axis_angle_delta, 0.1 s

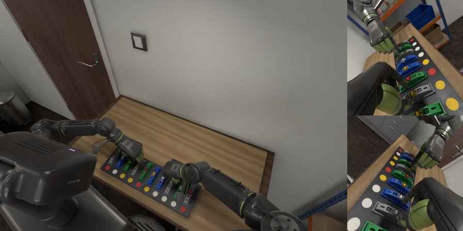R 339 -58 84, 3 8 -100, -10 99 8, 9, tips 15 30 124, 15 64 126, 6 43 74, -10 41 65, -21 39 59. L 310 124 83, 1 -12 -99, -20 97 -12, 9, tips 15 -30 124, 15 -64 126, 6 -43 74, -10 -41 65, -21 -40 59. Base. Camera 78 -280 883, 53 40 -74, 59 -80 -1

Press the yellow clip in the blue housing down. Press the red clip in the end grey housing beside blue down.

right position: -0.2 1.7 1.1; rotation: 0.96 0.23 0.17 4.5; gripper: 0.8; thumb: 0.0 0.0 0.0; index: 0.0 0.0 0.0; middle: 0.0 0.0 -0.1; ring: 0.0 -0.1 0.1; little: 0.0 0.0 0.0
left position: -0.4 3.1 1.1; rotation: -0.98 -0.08 -0.17 3.9; gripper: 0.9; thumb: 0.0 0.0 0.0; index: 0.0 0.0 0.0; middle: 0.0 0.0 0.0; ring: 0.0 0.1 0.1; little: 0.0 0.0 0.0
base: 0.0 0.0 0.0
